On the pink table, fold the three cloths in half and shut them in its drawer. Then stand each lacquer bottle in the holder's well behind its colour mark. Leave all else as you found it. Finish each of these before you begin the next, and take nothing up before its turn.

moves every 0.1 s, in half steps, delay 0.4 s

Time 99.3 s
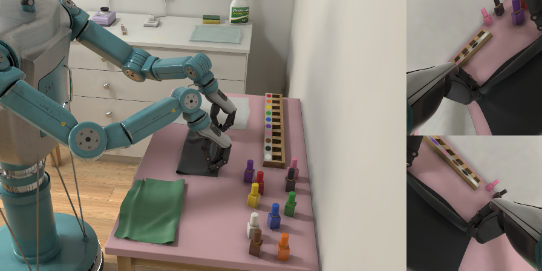C530 R512694538490599502599510487000t515539622i522551625m504550623e431659505 L519694589490599502401490513000t515459623i522447626m504448624e448661640

R490504501497500470500i500499501 L488504501497500470500t500499500i500501500
R490504501496500474500 L490506501496500474500m500501500
R492504501496500476500 L492506501496500478500
R494504503498500480500 L494506501498500480500
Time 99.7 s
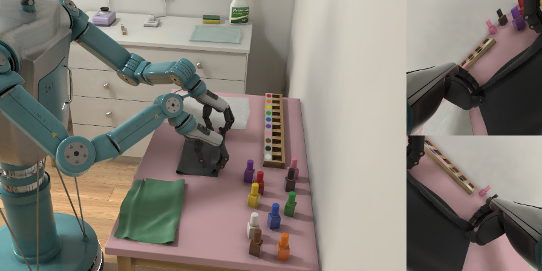C530 R511694538509600499599491487025t515527625i521567625m504566625e424666499 L518694589509600499401509513025t515473624i521433625m504433625e442668647

R496504502 L496502500499500488500
hold
hold
R500502500500500500500
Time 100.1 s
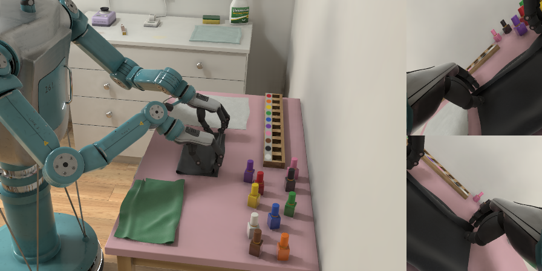C530 R510695538530595496594469487024t515528624i521566626m504566625e416671496 L516695589530595496406530512024t515472625i521434625m504434625e435674652

R500500500
R502500500500498500500 L502500500
R508500501 L506500499500502500500
R514500503500496498500 L514500495500504498500
R520500506500494498500 L519500494500506498500
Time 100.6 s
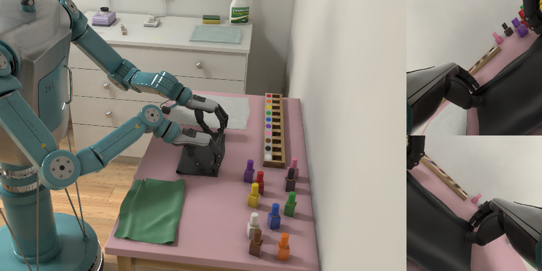C530 R509695538537593495592463488024t515528624i521566626m504566625e415673495 L516695589537593495408537512023t515472625i521434625m504434625e433676653

R524500506500492498500 L521500492498506498500
R528498506500492498500 L525500490498508498500
R529498509500490498500 L527500488500508498500
R529500511500490498500 L527500488500508498500
